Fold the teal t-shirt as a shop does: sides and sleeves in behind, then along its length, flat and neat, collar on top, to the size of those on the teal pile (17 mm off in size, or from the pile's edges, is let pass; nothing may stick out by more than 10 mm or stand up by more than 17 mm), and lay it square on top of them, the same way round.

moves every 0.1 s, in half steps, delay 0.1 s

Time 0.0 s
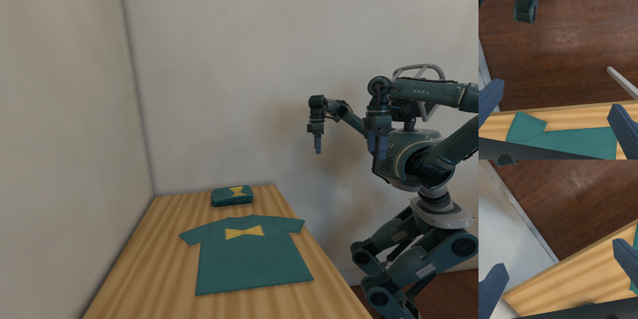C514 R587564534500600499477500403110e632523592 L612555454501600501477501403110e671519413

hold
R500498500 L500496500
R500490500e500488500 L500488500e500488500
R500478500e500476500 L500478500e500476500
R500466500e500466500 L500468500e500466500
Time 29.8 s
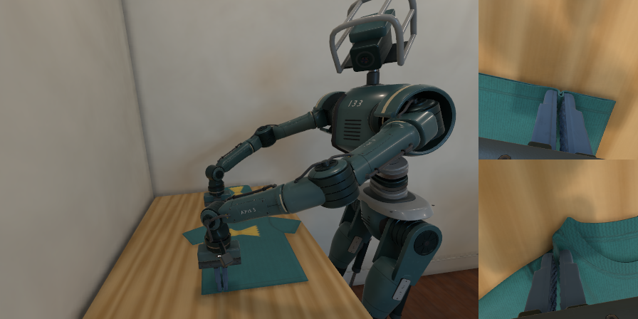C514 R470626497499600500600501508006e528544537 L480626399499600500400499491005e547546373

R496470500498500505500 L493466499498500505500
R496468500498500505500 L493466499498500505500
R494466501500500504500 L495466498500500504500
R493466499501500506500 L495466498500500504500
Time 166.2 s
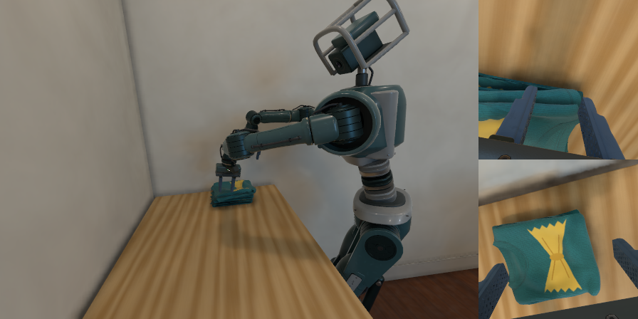C514 R503575571476594523597521513110e586528586 L480603528483598510402485485044e499536450

L531462506493500492517
L531464506493500492500
L532466508493500492516
L532470508493500492500
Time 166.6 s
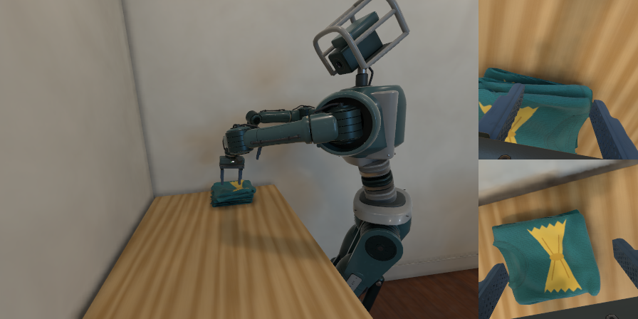C514 R503575571476594523597521513110e586528586 L486595529488599505402489485070e499532452

L530474509494500494512
L525476509495500496500
L521480509494502497500
L512490505
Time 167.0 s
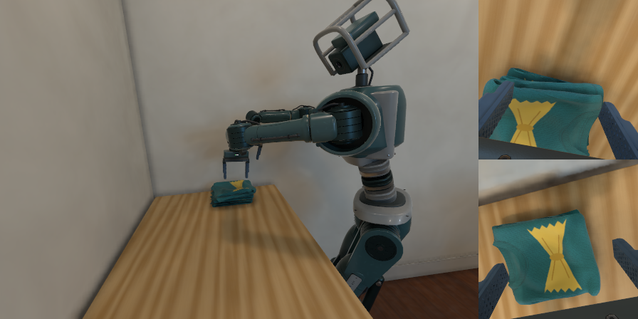C514 R503575571476594523597521513110e586528586 L492589531493600501401493486090e501530455

hold
hold
hold
hold
L501498497502498499500
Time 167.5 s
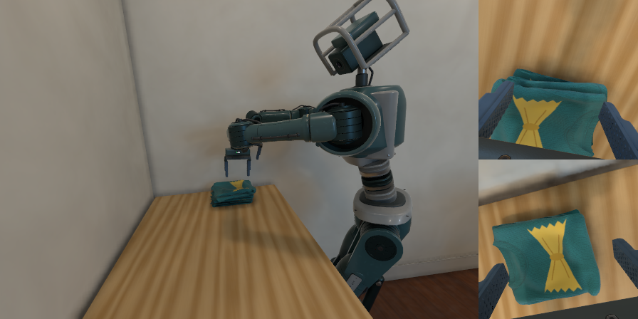C514 R503575571476594523597521513110e586528586 L494588531493600499401493487090e501529457

L500498491
L499498489503496498500
L499498489503494498500
L497498490504492495500
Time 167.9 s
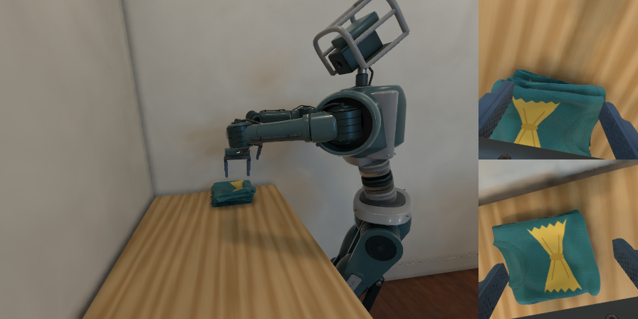C514 R503575571476594523597521513110e586528586 L493587530494600501401495484090e500529455

L494498490506490494500
L494500490508488493500
L495502491509486495500
L493502492510486494500
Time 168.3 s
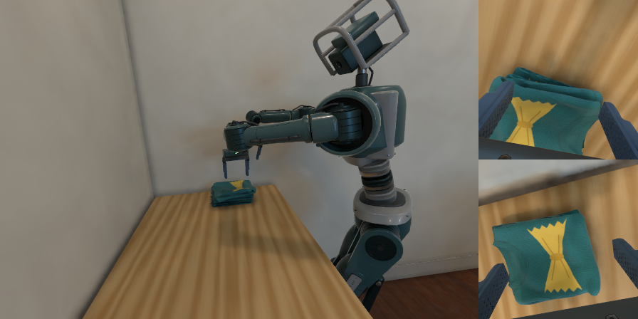C514 R503575571476594523597521513110e586528586 L493587527498600505403500476090e499530450

L492502493511484491500
L489504492511482491500e493506474
L489506492511482491500e493506472
L490504494513480490500e493508472
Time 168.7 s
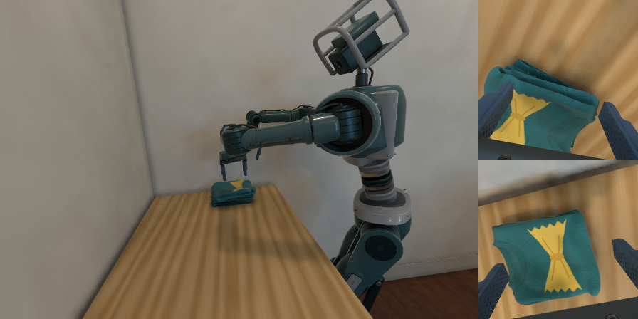C514 R503575571476594523597521513110e586528586 L491588526503599514407507464090e497532444

L490506494513478490500
L488506495515478490500
L487508498515478490500
L486508496515478490500
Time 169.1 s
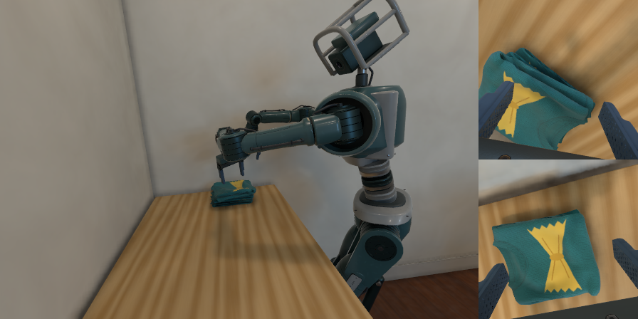C514 R503575571476594523597521513110e586528586 L488589525507597525415519451090e496535438

L487508498517476489500
L486508499517476489500
L486510499516476487500
L487510501516474487500
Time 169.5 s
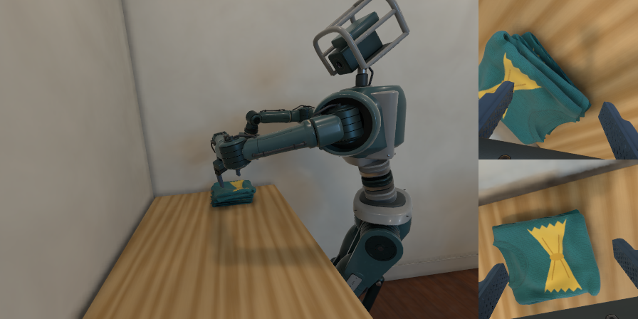C514 R503575571476594523597521513110e586528586 L485591525510592537427532440090e495539431

L487510501517474489500
L487512501517474489500
L486512503517474489500
L484512504517476489500
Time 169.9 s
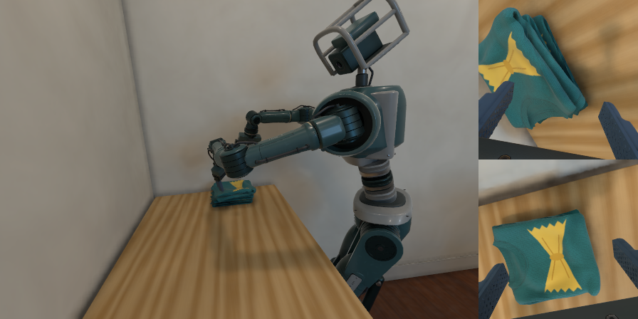C514 R503575571476594523597521513110e586528586 L482593525510586550443546432090e496543425

L485512506517476489500
L487510505517476489500
L487512505515476490500
L487512505515476490500e506512485
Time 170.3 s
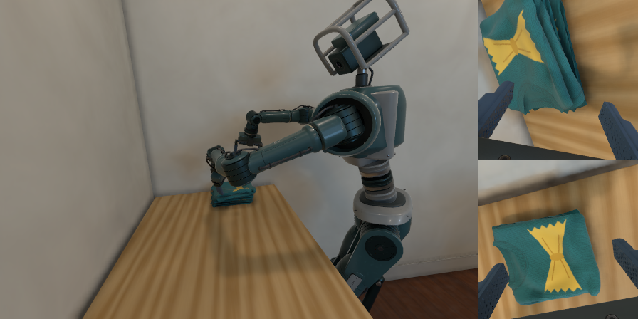C514 R503575571476594523597521513110e586528586 L479595526507578562461559429090e498548421

L486512508515476490500
L486512508515478490500
L486512508513478490500
L489512509513480490500
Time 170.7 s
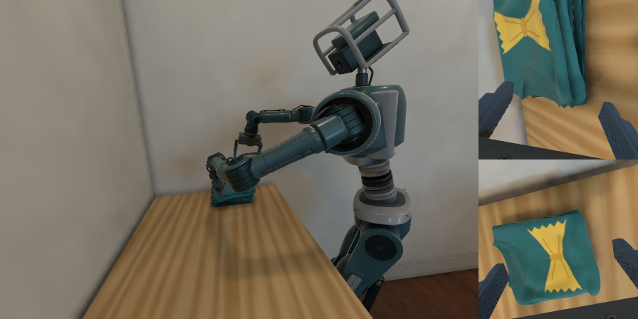C514 R503575571476594523597521513110e586528586 L476598528502571571479569431090e499551418

L490512510513482490500
L490512510512482493500
L490510510510482494500
L491510512510484492500
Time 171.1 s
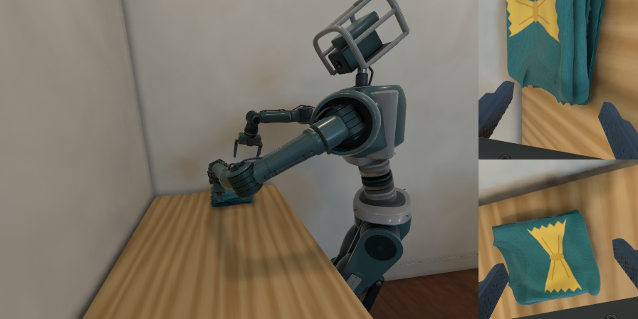C514 R503575571476594523597521513110e586528586 L474600530496564577493576436090e501555418

L491510512510486492500
L492510511508488493500
L494508510507490496500
L495508512505490497500
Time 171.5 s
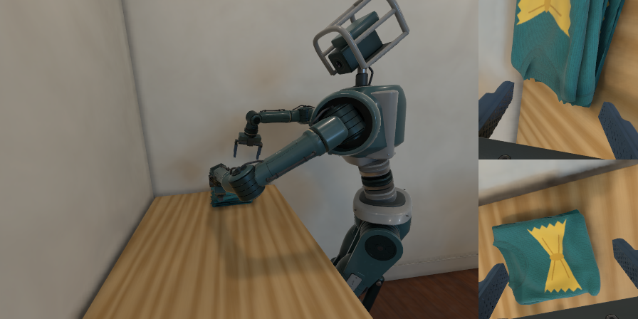C514 R503575571476594523597521513110e586528586 L472602532491560580503580441090e502558419

L495508512505492497500
L495506512503496498500
L497506511502498499500
hold
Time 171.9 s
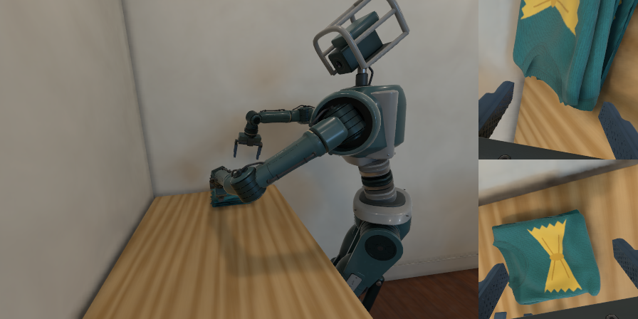C514 R503575571476594523597521513110e586528586 L471604535489557581508582443090e503560420

hold
hold
L501500502
L501502506
L502502508
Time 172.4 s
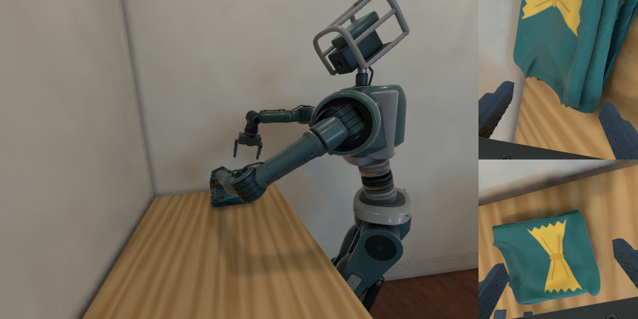C514 R503575571476594523597521513110e586528586 L471604536489557581508582444090e503560421

L500500509
L500500509
L500500509
L499502507
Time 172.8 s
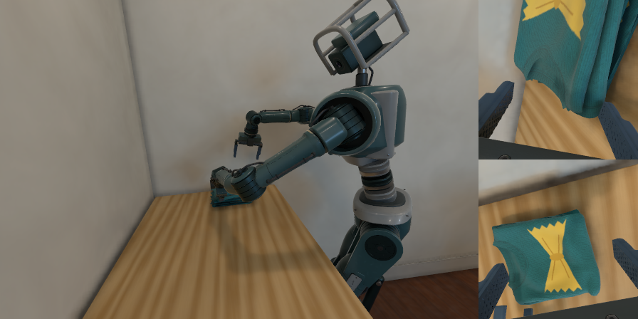C514 R503575571476594523597521513110e586528586 L471604538489557581508582443090e504561423

L498502508
L498500508
L499500510
L500500509
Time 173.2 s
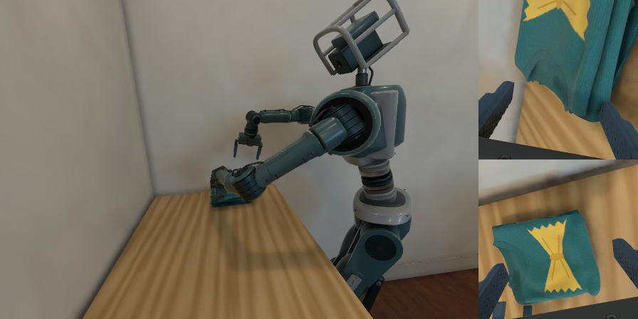C514 R503575571476594523597521513110e586528586 L471604539489557581508582443090e504561425

L500500509
L498502508
L498502508
L500500509
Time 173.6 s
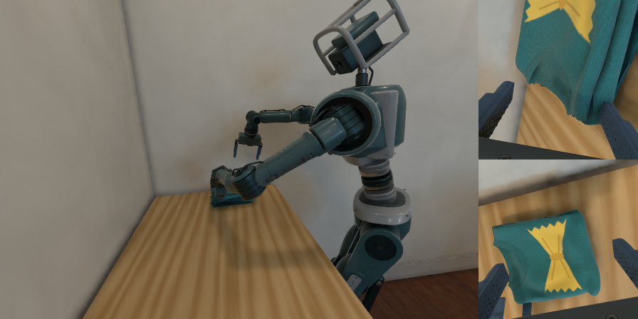C514 R503575571476594523597521513110e586528586 L471605541489557581508582443090e504561427

L500500509
L500502509
L498502508
L498502508
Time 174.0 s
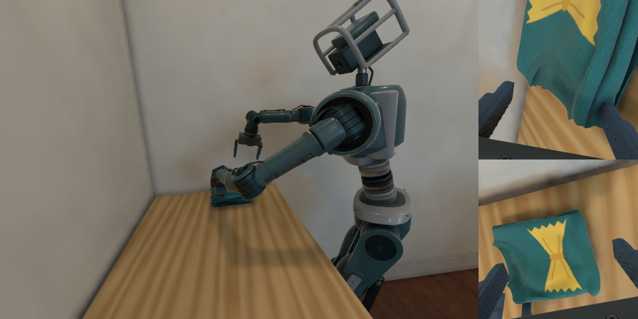C514 R503575571476594523597521513110e586528586 L471605543489557581508582443090e504561429

L500502509
L500502509
L499502510
L499500510
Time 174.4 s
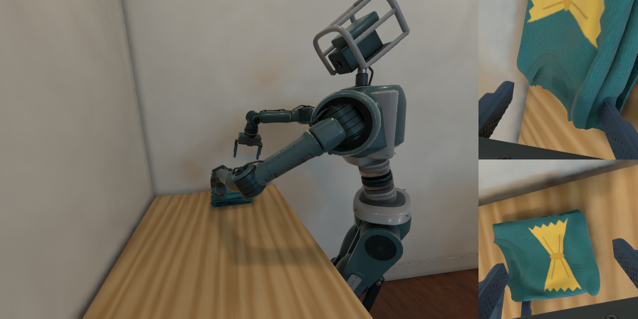C514 R503575571476594523597521513110e586528586 L470605545488557581508582443090e504561431

L500500509
L499502507
Le496492505
hold
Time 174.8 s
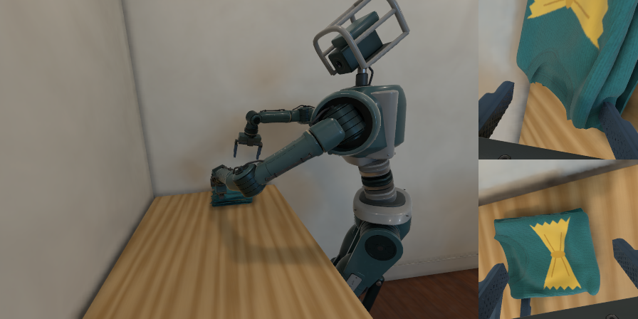C514 R503575571476594523597521513110e586528586 L470605547489557581508582443090e505561433

L500500500
L500500500499500498500
hold
hold
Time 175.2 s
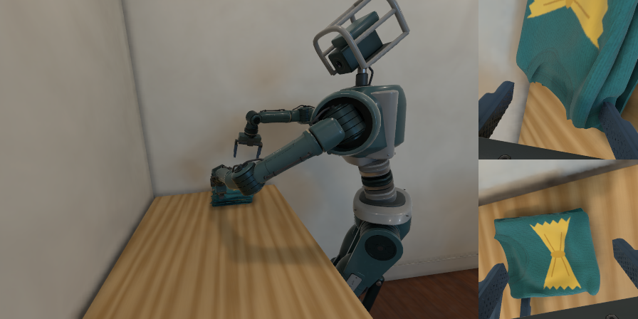C514 R503575571476594523597521513110e586528586 L470605547489558581508582443090e504560434

hold
R496504500500500500497 L502504499501500502492
R492508502499502503489 L503508498501500502484
R485514502 L504510495
R479520503500502504487 L503506496500500500486
